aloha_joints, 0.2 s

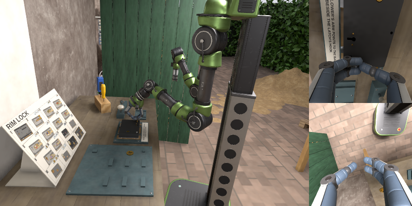R joints 37 0 138 -30 -107 -149, 325 -469 182, -1 0 -100, -8 100 0, 16, tips 0 -17 146, 12 16 147, -12 16 146. L joints -26 -7 118 -32 -75 -138, 468 109 49, 12 4 -99, 94 31 13, 0, tips 0 6 128, 12 -5 130, -12 -5 130. Torso joints 669. Base. Camera 65 1178 616, 23 -90 -37, -96 -27 6
[-0.453, -0.121, 2.058, -0.561, -1.315, -2.401, 0.00, 0.000, 0.006, 0.128, 0.012, -0.005, 0.130, -0.012, -0.005, 0.130, 0.640, 0.007, 2.403, -0.530, -1.864, -2.593, 0.12, 0.000, -0.017, 0.146, 0.012, 0.016, 0.147, -0.012, 0.016, 0.146, 0.669, 0.000, 0.000, 0.000]

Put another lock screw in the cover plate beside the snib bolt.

[-0.449, -0.126, 2.050, -0.561, -1.303, -2.398, 0.00, 0.000, 0.007, 0.128, 0.012, -0.005, 0.130, -0.012, -0.006, 0.130, 0.640, 0.007, 2.403, -0.530, -1.864, -2.593, 0.12, 0.000, -0.017, 0.146, 0.012, 0.016, 0.147, -0.012, 0.015, 0.146, 0.669, 0.000, 0.000, 0.000]
